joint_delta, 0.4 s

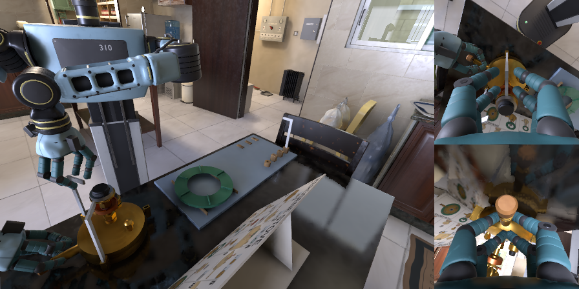R joints 44 42 -64 70 -64 63 -27, 494 -131 818, -5 78 -63, -88 -33 -34, 14, tips 18 -16 130, 19 14 130, -19 5 130, -19 -5 130. L joints 92 3 -97 86 -87 83 -138, 412 -80 966, -1 -2 -100, -75 66 -1, 22, tips 19 19 131, 19 -19 131, -19 -19 131, -19 19 131. Torso joints 724. Base. Camera 892 77 1302, -78 37 -51, 40 92 5

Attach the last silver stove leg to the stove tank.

R501500500501499500501486t500513495i501478489m500479488r500522488 L541624529623529534552501t500500500i500500500m500500500r500500500 B500500500
